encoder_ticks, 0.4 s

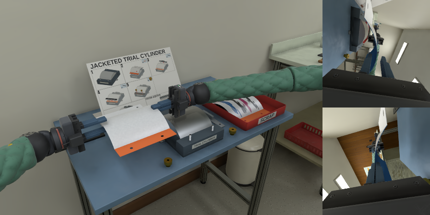R joints 96 54 -103 107 15 33 -15, 771 -77 170, 8 100 0, -1 0 -100, 1. L joints 103 52 -112 99 17 50 -17, 787 115 171, -8 -100 0, 1 0 100, 26. Torso joints 530. Base. Camera 150 355 597, 70 -52 -49, -60 -80 -2
3144,2660,879,3270,2214,2426,1872,1,3217,2635,775,3179,2243,2622,1852,26,530,0,0,2048

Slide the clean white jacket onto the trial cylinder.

3143,2660,880,3270,2215,2426,1871,0,3217,2635,775,3179,2243,2622,1852,0,530,0,0,2048
